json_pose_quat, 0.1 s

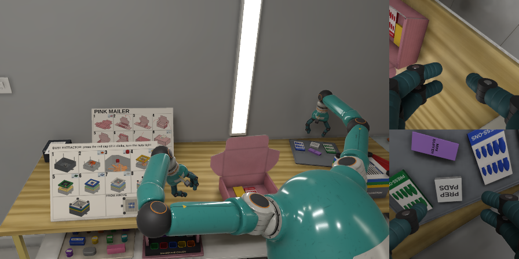R 560 -639 105, 8 -10 -99, 87 48 2, 61, tips 0 -40 146, 12 39 147, -12 38 147. L 412 285 150, 4 -50 -87, -8 86 -50, 26, tips 0 22 145, 12 -21 146, -12 -21 146. Base. Camera -423 767 944, 75 -45 -48, -50 -86 3
{"right": {"position": [0.560, -0.639, 0.105], "rotation": [0.061, 0.507, 0.859, -0.021], "gripper": 0.061, "thumb": [0.000, -0.040, 0.146], "index": [0.012, 0.039, 0.147], "middle": [-0.012, 0.038, 0.147]}, "left": {"position": [0.412, 0.285, 0.150], "rotation": [0.012, -0.043, 0.965, -0.259], "gripper": 0.026, "thumb": [0.000, 0.022, 0.145], "index": [0.012, -0.021, 0.146], "middle": [-0.012, -0.021, 0.146]}, "base": [0.000, 0.000, 0.000]}

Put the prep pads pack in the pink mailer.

{"right": {"position": [0.562, -0.649, 0.085], "gripper": 0.064, "thumb": [0.000, -0.041, 0.146], "middle": [-0.012, 0.040, 0.147]}, "left": {"index": [0.012, -0.020, 0.146]}}
